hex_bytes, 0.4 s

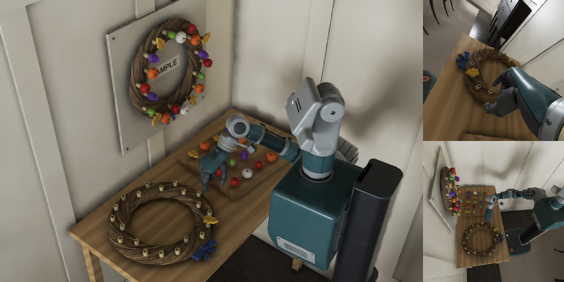R 14 1193 1250, 1 100 -7, -83 -3 -56, 30, tips 15 16 124, 15 78 126, 6 43 74, -10 40 66, -21 39 59. Base. Camera 1317, 0 62 78, 100 0 0

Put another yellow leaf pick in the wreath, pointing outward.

56B64379A78185EDE0AFB800800800800800800800800800800800800800800800800800800
